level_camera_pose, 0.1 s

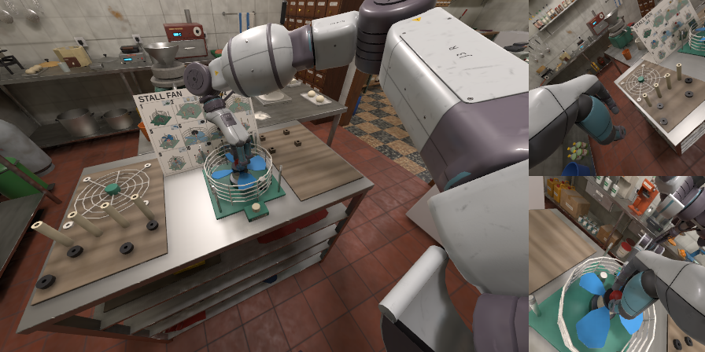R -85 383 465, 0 100 0, 60 0 -80, 21, tips 22 36 153, 29 77 154, 5 78 154. L -620 212 68, 0 100 1, 19 1 -98, 18, tips 21 -31 153, 23 -84 155, 9 -54 93. Base. Head -33 45. Camera 496, 0 70 71, 100 0 0
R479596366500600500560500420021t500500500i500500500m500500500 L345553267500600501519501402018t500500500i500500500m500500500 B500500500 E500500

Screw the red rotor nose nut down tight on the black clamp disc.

R479596366499600500524500403007t500514496i500492498m501494498
